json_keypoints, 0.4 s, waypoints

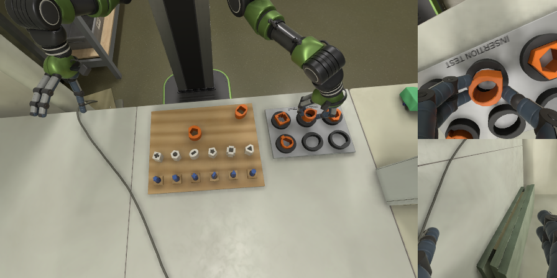R 460 -316 255, 82 -21 -53, 51 -13 85, 126, tips 0 -75 146, 12 74 147, -12 74 147. L 446 452 62, -2 -4 -100, 48 88 -4, 35, tips 0 25 145, 12 -27 146, -12 -27 146. Base. Camera 771 99 742, -36 -3 -93, 7 100 -6
{"right": {"points": [360.9, -291.3, 318.3, 422.7, -306.7, 193.1, 497.0, -326.2, 317.3], "thumb": [0.0, -74.9, 145.6], "index": [11.5, 73.7, 146.7], "middle": [-11.5, 73.7, 146.7]}, "left": {"points": [449.1, 456.0, 181.8, 459.4, 475.8, 60.7, 432.8, 427.4, 63.2], "thumb": [0.0, 25.2, 144.7], "index": [11.5, -27.1, 146.5], "middle": [-11.5, -27.3, 146.3]}, "base": [0.0, 0.0, 0.000]}

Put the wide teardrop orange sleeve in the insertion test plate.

{"right": {"points": [361.1, -291.1, 318.4, 422.8, -306.5, 193.1, 497.2, -326.0, 317.3], "index": [11.5, 73.6, 146.8], "middle": [-11.5, 73.6, 146.8]}, "left": {"points": [449.6, 456.7, 173.6, 455.7, 468.9, 52.7, 436.3, 433.6, 54.9], "thumb": [0.0, 11.2, 140.7], "index": [11.5, -13.2, 142.6], "middle": [-11.5, -13.3, 142.3]}}
